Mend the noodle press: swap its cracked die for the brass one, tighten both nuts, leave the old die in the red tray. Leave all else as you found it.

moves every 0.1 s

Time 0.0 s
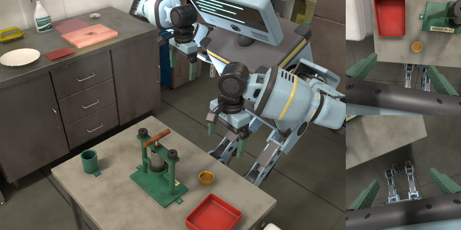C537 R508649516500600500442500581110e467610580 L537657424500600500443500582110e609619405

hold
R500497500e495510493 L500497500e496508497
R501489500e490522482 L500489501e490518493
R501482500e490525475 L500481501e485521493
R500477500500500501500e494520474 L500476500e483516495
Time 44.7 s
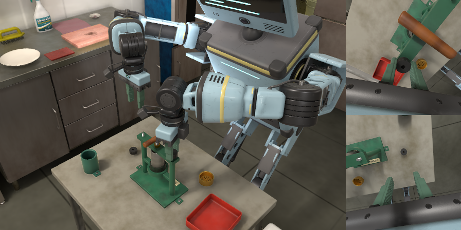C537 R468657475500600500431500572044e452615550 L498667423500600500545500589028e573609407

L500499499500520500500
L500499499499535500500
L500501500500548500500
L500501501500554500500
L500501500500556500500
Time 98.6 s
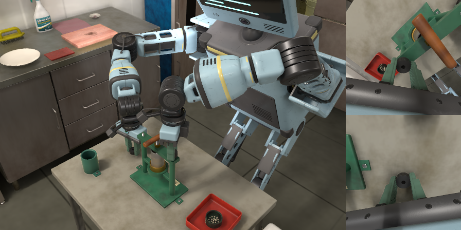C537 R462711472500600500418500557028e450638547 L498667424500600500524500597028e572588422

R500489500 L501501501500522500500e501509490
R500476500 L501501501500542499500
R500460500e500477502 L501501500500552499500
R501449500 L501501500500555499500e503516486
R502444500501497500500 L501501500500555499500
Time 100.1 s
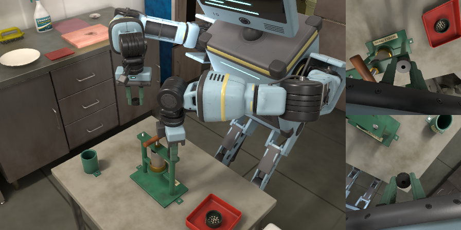C537 R467656475500600500400500503028e453613550 L498667423500600501510501400028e574606408

L501502501499555500500e500505498
L501502501499554500500
L501502501499554500500
L501502502499554500500
L501502502500555500500
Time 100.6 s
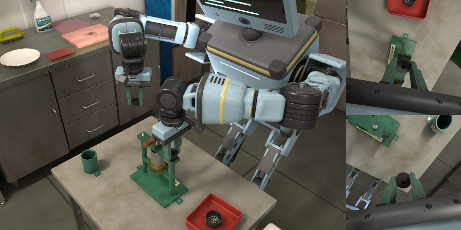C537 R467656475500600500400500503028e453613550 L498667423500600501428501430028e573610406

L501502502500555500500
L501502502500554500500e500506498
L501502502500554500500
L501502502500555500500
L501502502500555500500
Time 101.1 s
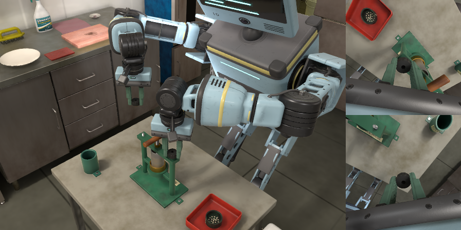C537 R467656475500600500400500503028e453613550 L498667423500600500406500533028e573614405

L501502502500554500500e502504498
L501502502500554500500
L502502502500555500500
L502502502501555500500
L502502502501551499500
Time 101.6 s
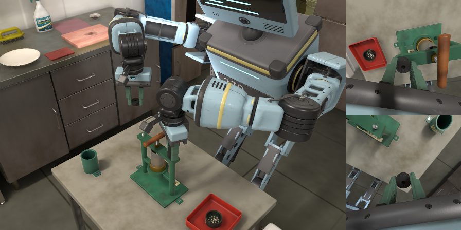C537 R467656475500600500400500503028e453613550 L498667423500600500476500597028e573617405

L501502502500532499500
hold
L502502502501502500500
hold
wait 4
R501499501
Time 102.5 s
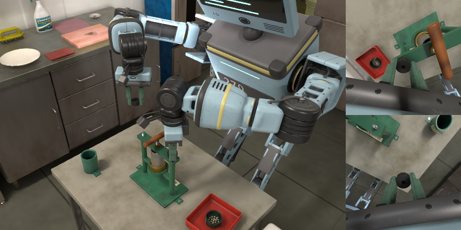C537 R467656475500600500400500503028e453613550 L498667423499600500495500600028e573618404

hold
hold
R501500500
hold
L502502502500495499513
L502502502500487499500
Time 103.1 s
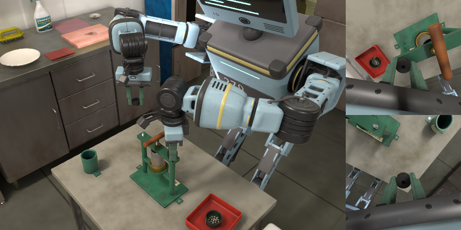C537 R468656475500600500400500503028e453613551 L498667423500600500490500599028e573618404

L502502502501473500500e500494501
L502502502500457500500
L502502502500447500500
L502502502501443500500
L501501501500443500500
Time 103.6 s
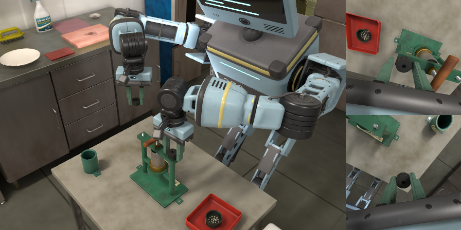C537 R468656476500600500400500503028e453613550 L499667424500600500418500558041e573616405

L499499499500443500500
L499499500500444500500e501492502
L500499500500444500500
L500500500499444500500
L500501500499443500500e501491503
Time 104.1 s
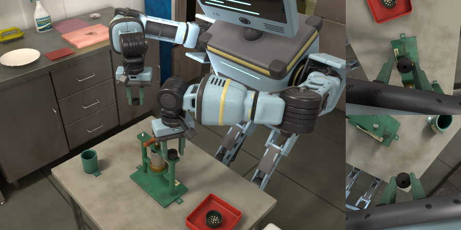C537 R468656476500600500400500503028e453613550 L499668424501600500409501458041e573612406

L500500500500443501500
L500499500500444501500
L500499499500444500500
L499499499500444500500
L499500500500444500500e501490504
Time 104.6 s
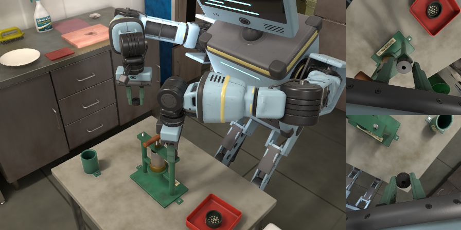C537 R468656476500600500400500503028e453613551 L499667423500600500490500400041e574608407

L500500500500444500500
L500499500500444500500
L500500500500444500500
L500500500499444500500e500488506
L500500500499444500500
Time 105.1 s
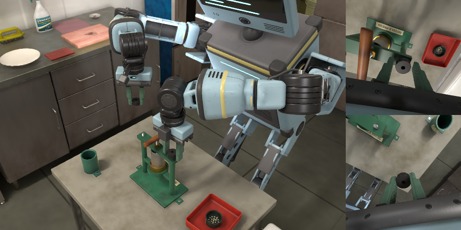C537 R468656476500600500400500503028e453613551 L499667424500600500581500441041e573603410

L500499500500444500500
L500500500500444501500
L500499500500444501500e500487508
L500499500500444500500
L500499500500443500500
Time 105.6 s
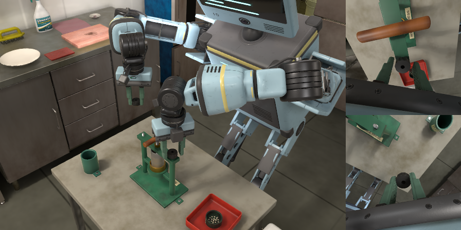C537 R468656476500600500400500503028e453613550 L499667424500600500595500531041e573597413

L500499500500444500500
L500500499500449500500
L500500499500457500500
L500500500500464501500e499489509
L500499501500470501500e497482517
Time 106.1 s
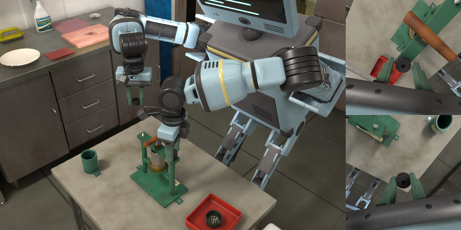C537 R468656476500600500400500503028e453613551 L499667423500600500532500595041e573591418

L500499500500483500500
hold
hold
hold
L500500500500509500460
